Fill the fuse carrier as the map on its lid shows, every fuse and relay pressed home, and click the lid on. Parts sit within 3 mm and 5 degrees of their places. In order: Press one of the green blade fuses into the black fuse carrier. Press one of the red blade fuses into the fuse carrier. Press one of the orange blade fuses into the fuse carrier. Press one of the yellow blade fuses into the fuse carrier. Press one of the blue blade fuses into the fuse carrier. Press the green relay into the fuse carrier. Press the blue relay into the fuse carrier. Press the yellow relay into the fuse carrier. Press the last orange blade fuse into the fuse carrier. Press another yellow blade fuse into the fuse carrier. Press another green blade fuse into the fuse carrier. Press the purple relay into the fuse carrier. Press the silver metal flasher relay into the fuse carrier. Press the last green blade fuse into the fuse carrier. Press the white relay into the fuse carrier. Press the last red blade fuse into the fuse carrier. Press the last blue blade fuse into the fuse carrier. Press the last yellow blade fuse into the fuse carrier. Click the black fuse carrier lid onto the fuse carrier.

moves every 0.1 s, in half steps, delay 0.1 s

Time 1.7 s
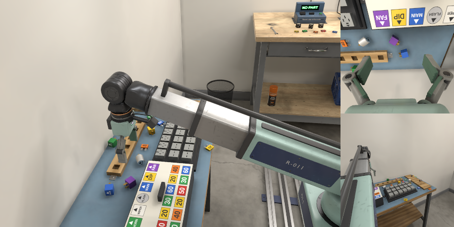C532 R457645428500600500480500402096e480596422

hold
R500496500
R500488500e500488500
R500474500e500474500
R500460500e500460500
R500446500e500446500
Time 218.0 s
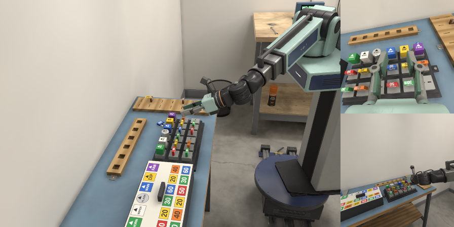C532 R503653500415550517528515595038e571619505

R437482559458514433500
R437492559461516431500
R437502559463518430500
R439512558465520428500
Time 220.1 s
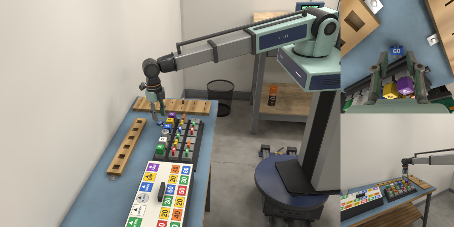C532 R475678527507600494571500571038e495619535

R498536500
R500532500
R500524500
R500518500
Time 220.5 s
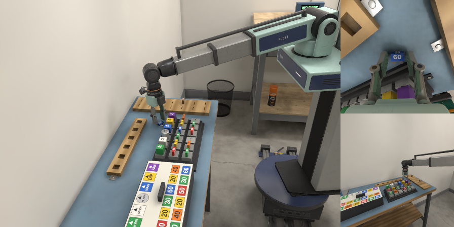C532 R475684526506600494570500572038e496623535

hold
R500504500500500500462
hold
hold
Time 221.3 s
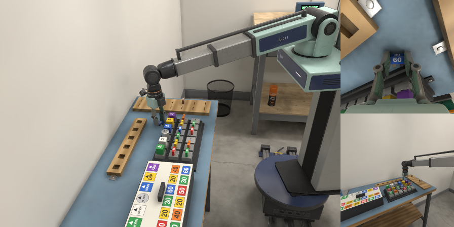C532 R475685526506600494570500572028e496624535

R505432497503498507500
R514402495503494513500
R531382489508490529500
R547376484510484544500
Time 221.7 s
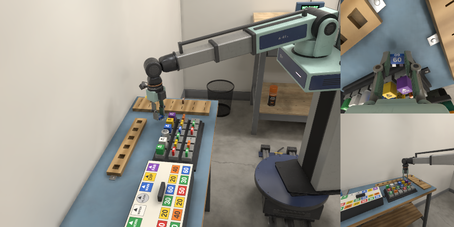C532 R476672526500600495568503573028e501612534

R560388479515480557500
R567406477519478566500
R571426476524476571500
R572442474528476572500
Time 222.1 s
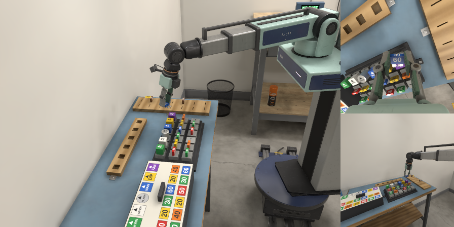C532 R486655522467594503556517581028e529601529

R574456474530476573500
R574468474533478571500
R574480474535480572500
R574492472539482571500
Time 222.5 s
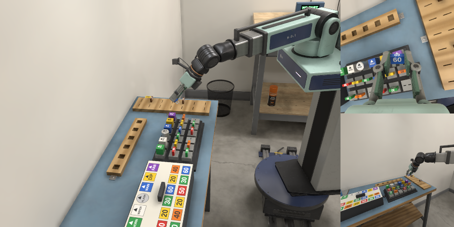C532 R498650519433573512538520590028e559606523

R572504472539484569500
R570514473540486567500
R568530473538490564500
R564548474539492562500
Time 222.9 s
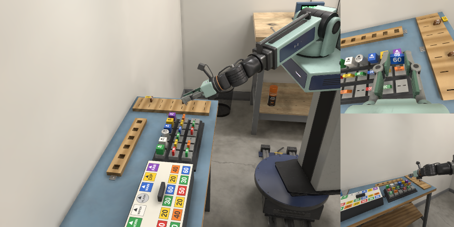C532 R510652515410540519525511596028e581622518

R555566476534494555500
R542580479527496543500
R526576486516496528500
R512562493509498514500
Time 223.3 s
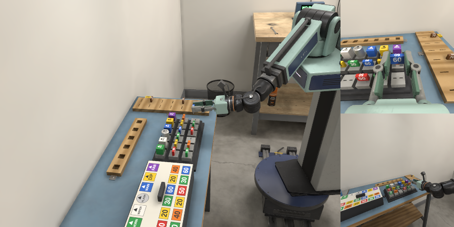C532 R518663511403511520521501598028e589644514

R505540497
R502520500
hold
hold
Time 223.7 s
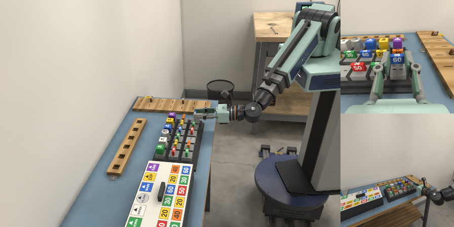C532 R518668511402509520520500598028e590650514

hold
R500506500500502500500
R498510500
R498514500
R498514500
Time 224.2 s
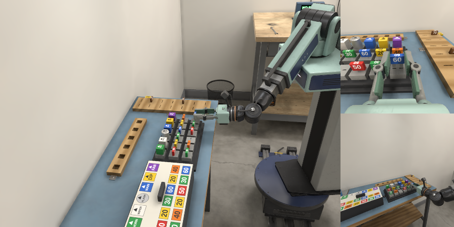C532 R518669511403509521521500598028e589651513

R500512500
R500514500
R500516500
R498520500
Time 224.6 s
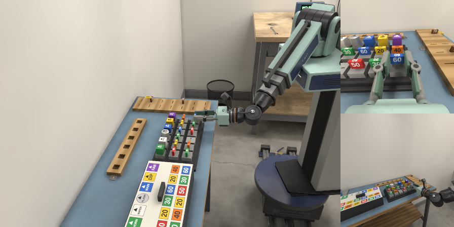C532 R518671511403508521521500598028e589653513

R498524500499500496500
R498528500497500493500
R498530500498500491500
R498532500496500489500
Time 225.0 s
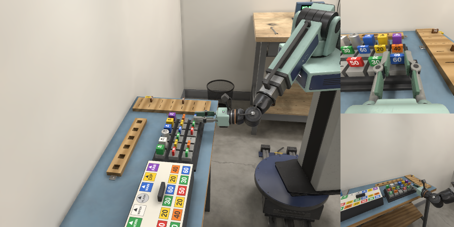C532 R518672511402507521521500598028e589654513

R498532500
hold
hold
R500516500499500494500
R498502500500500500500
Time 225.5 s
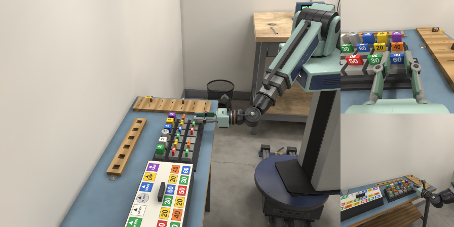C532 R518673511402508520521500598028e589655513

hold
hold
hold
hold
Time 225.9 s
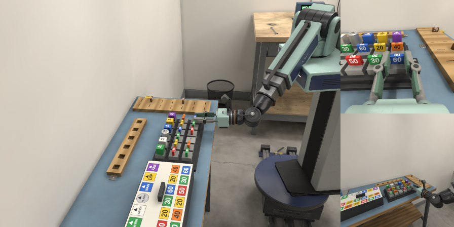C532 R518673511402508521521500598028e589655513

R498502500500500500510
R498500500500500500505
R498486500498500501500
R495468503495502503500
R486438515487510503500
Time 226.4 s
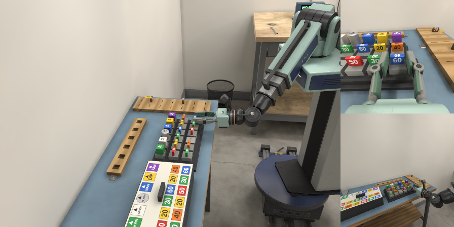C532 R518672511402508521521501598033e589653513

R474416533479522503505
R456412557467538499500
R441418575459550492500
R430436588454556487500
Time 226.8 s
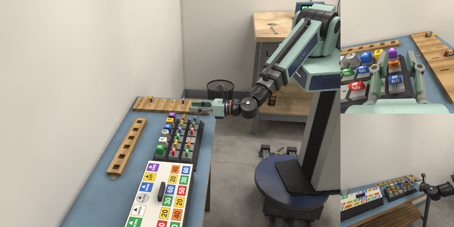C532 R513660517406511532533513593038e586645513

R425450591451558482500
R424462595449558480500
R424470595446556477500
R424478597444554475500
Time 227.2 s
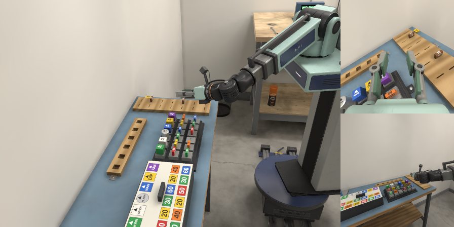C532 R500651533425535556565532568038e563625514

R423484599442552474500
R421492599443548472500
R421498601441546472500
R421504601439542471500
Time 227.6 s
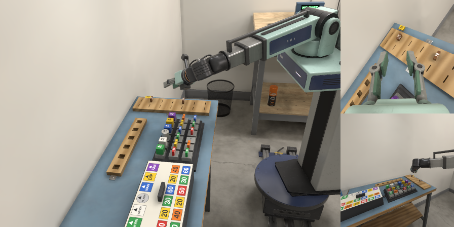C532 R487650549448563558586537536038e540611525

R423510603437538471500
R423518603437534471500
R423526601435530472500
R423536601435528472500
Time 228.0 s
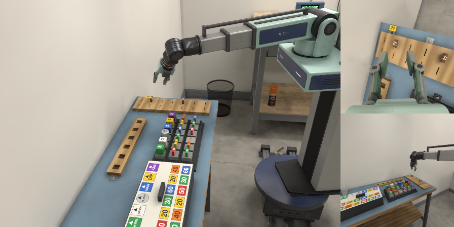C532 R475652566471587539596529506038e516601547

R425548600434524474500
R430566597436522475500
R436582588440518476500
R449594570450514478500
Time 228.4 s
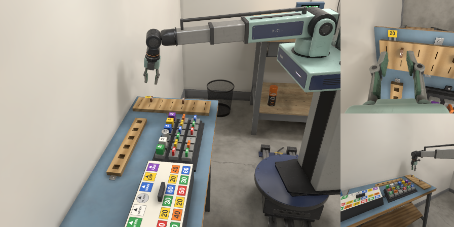C532 R463661581488599509598513485038e495604575

R461596551463510481500
R477582529477506486500
R488560516
R497536505495502495500
